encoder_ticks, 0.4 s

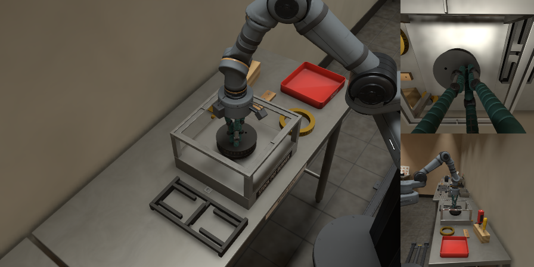R joints -8 28 41 115 -7 27 -29, 538 -90 135, 0 0 -100, -5 100 0, 10. Torso joints 860. Base. Camera 609 791 1087, 3 -69 -72, -100 3 -7
1953,2363,2517,3359,1972,2356,1715,10,860,0,0,2048

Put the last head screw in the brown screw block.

1963,2348,2491,3364,1965,2380,1656,0,860,0,0,2048
